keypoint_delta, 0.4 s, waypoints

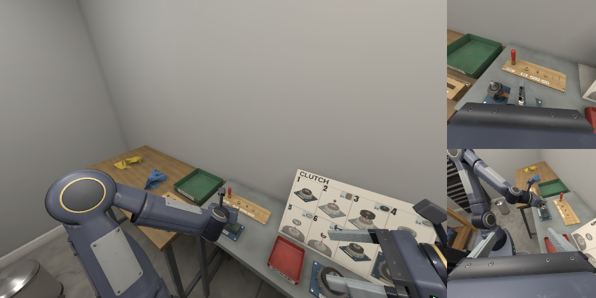R 225 328 168, -73 54 41, 58 17 80, 110. L 21 531 466, 24 57 78, 96 0 -29, 9. Base. Camera 1554, 0 46 89, 100 0 0

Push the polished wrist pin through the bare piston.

R500500500 L503493507491519488500519485
